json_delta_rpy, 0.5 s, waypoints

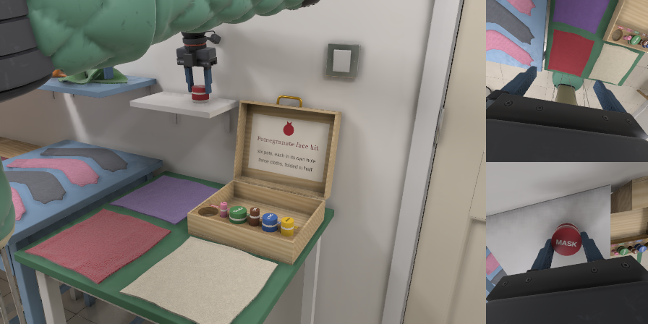R 910 85 1091, 11 0 -99, 1 -100 1, 51. L 566 159 1184, 1 0 -100, 1 -100 0, 110. Base. Camera -117 -612 1337, 82 44 -37, 47 -88 1

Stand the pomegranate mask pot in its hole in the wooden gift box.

{"right": {"position": {"x": -42.2, "y": -9.9, "z": 33.2}, "rotation": {"roll": 0.3, "pitch": -0.1, "yaw": -11.8}, "grip": 0.40}, "left": {"position": {"x": -0.4, "y": -0.3, "z": 0.2}}}
